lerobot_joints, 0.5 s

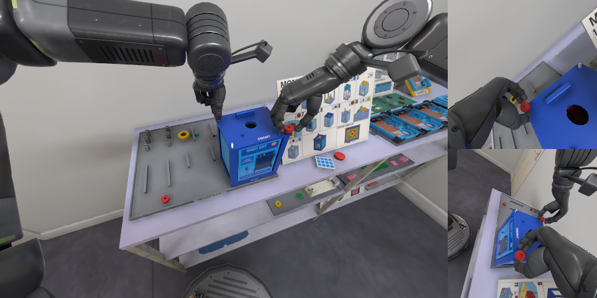R joints 114 37 -83 89 124 -77 -38, 487 -80 224, 1 -2 -100, -5 100 -2, 25, tips 15 27 124, 23 67 126, 6 67 125, -10 40 66, -21 39 60. L joints 141 29 -115 104 88 -80 95, 527 119 220, 1 -3 -100, -92 -39 1, 26, tips 15 -26 124, 23 -68 125, 7 -67 125, -10 -41 65, -22 -40 58. Torso joints 189. Base. Head 12 38. Camera 155 17 472, 67 16 -73, 20 -98 -3
{"right_j1.pos": 114.1, "right_j2.pos": 36.8, "right_j3.pos": -83.2, "right_j4.pos": 88.7, "right_j5.pos": 123.7, "right_j6.pos": -77.1, "right_j7.pos": -37.9, "right_grip.pos": 26, "right_thumb_x.pos": 15.2, "right_thumb_y.pos": 26.6, "right_thumb_z.pos": 124.2, "right_index_x.pos": 23.5, "right_index_y.pos": 67.0, "right_index_z.pos": 125.6, "right_middle_x.pos": 6.0, "right_middle_y.pos": 67.0, "right_middle_z.pos": 125.1, "right_ring_x.pos": -9.7, "right_ring_y.pos": 40.4, "right_ring_z.pos": 66.0, "right_little_x.pos": -21.3, "right_little_y.pos": 38.6, "right_little_z.pos": 59.7, "left_j1.pos": 141.1, "left_j2.pos": 28.5, "left_j3.pos": -114.5, "left_j4.pos": 104.5, "left_j5.pos": 87.8, "left_j6.pos": -79.8, "left_j7.pos": 94.8, "left_grip.pos": 27, "left_thumb_x.pos": 14.7, "left_thumb_y.pos": -26.3, "left_thumb_z.pos": 124.3, "left_index_x.pos": 23.3, "left_index_y.pos": -67.6, "left_index_z.pos": 125.3, "left_middle_x.pos": 6.7, "left_middle_y.pos": -67.1, "left_middle_z.pos": 125.1, "left_ring_x.pos": -9.8, "left_ring_y.pos": -41.0, "left_ring_z.pos": 65.0, "left_little_x.pos": -22.1, "left_little_y.pos": -40.4, "left_little_z.pos": 58.2, "t1.pos": 189.0, "forward.pos": 0.0, "left.pos": 0.0, "turn_left.pos": 0.0, "pan.pos": 11.6, "tilt.pos": 38.0}

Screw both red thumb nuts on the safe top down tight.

{"right_j1.pos": 111.0, "right_j2.pos": 25.8, "right_j3.pos": -79.8, "right_j4.pos": 71.6, "right_j5.pos": 131.7, "right_j6.pos": -99.3, "right_j7.pos": -72.2, "right_grip.pos": 26, "right_thumb_x.pos": 14.5, "right_thumb_y.pos": 26.6, "right_thumb_z.pos": 124.3, "right_index_x.pos": 23.4, "right_index_y.pos": 66.6, "right_index_z.pos": 125.0, "right_middle_x.pos": 6.0, "right_middle_y.pos": 66.7, "right_middle_z.pos": 125.2, "right_ring_x.pos": -9.8, "right_ring_y.pos": 40.5, "right_ring_z.pos": 66.1, "right_little_x.pos": -21.2, "right_little_y.pos": 38.5, "right_little_z.pos": 59.8, "left_j1.pos": 141.8, "left_j2.pos": 15.5, "left_j3.pos": -119.0, "left_j4.pos": 91.9, "left_j5.pos": 99.8, "left_j6.pos": -95.3, "left_j7.pos": 121.4, "left_grip.pos": 27, "left_thumb_x.pos": 15.0, "left_thumb_y.pos": -26.8, "left_thumb_z.pos": 124.2, "left_index_x.pos": 23.3, "left_index_y.pos": -67.1, "left_index_z.pos": 125.2, "left_middle_x.pos": 6.6, "left_middle_y.pos": -66.5, "left_middle_z.pos": 125.1, "left_ring_x.pos": -9.8, "left_ring_y.pos": -40.0, "left_ring_z.pos": 65.8, "left_little_x.pos": -21.1, "left_little_y.pos": -39.4, "left_little_z.pos": 59.1, "t1.pos": 188.3, "forward.pos": 0.0, "left.pos": 0.0, "turn_left.pos": 0.0, "pan.pos": 11.5, "tilt.pos": 38.0}
